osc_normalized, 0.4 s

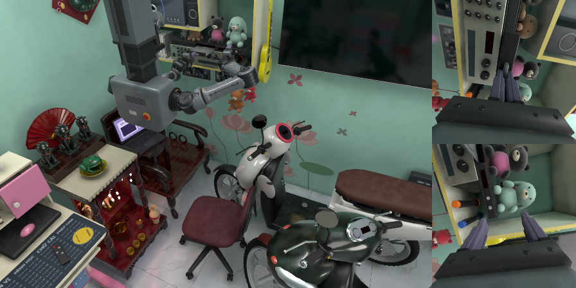R 670 -194 717, 96 28 0, 0 0 100, 70. L 679 93 653, 100 1 0, 0 0 100, 7. Base. Camera -1123 -1037 1500, 69 38 -62, 45 -89 -3

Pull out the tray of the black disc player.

[0.000, 0.000, 0.000, 0.000, 0.000, 0.000, -0.49, 0.000, 0.000, 0.000, 0.000, 0.000, 0.000, 0.44, 0.000, 0.000, 0.000]
